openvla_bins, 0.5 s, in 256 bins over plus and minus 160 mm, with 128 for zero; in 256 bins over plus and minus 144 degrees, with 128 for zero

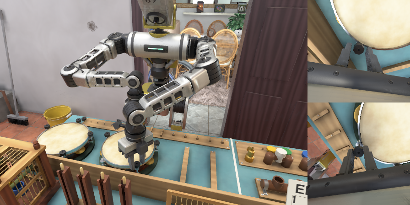R -76 90 868, 0 87 48, -43 44 -79, 22. L -59 216 683, 0 87 48, 76 -31 57, 33. Base. Camera 1398, 0 -88 -48

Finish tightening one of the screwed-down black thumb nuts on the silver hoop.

128 139 134 128 128 128 0 128 128 128 128 128 128 78 128 128 128
